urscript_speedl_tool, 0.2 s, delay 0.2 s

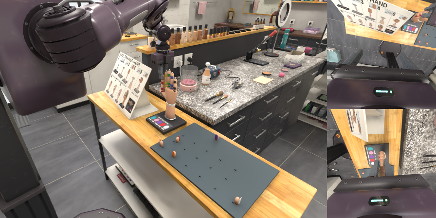R -1 357 940, 1 100 -2, 78 0 63, 16. L -246 160 984, 0 100 0, 71 0 -71, 110. Base. Camera 1437, 0 51 86, 100 -1 0

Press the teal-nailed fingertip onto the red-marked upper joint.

speedl(in_tool([-0.004, 0.000, -0.008, 0.00, 0.05, 0.00]), a=5) # right
rq_move(188) # right
speedl(in_tool([0.003, 0.000, 0.001, 0.00, 0.00, 0.00]), a=5) # left
rq_move(0) # left
set_base([0.000, 0.000, 0.00])
